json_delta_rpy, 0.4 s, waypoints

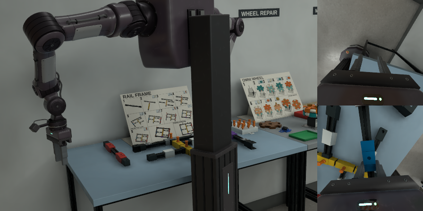R 73 -294 103, 0 0 -100, -100 -8 0, 30. L 300 394 152, 0 0 -100, 98 -17 0, 44. Base. Camera -786 1098 602, 63 -74 -21, -77 -64 -6

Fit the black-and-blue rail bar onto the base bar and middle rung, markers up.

{"right": {"position": {"x": 115.3, "y": 97.4, "z": 5.0}, "rotation": {"roll": 0.2, "pitch": -0.1, "yaw": 26.0}, "grip": 0.00}, "left": {"position": {"x": 0.0, "y": 0.0, "z": -0.1}}}
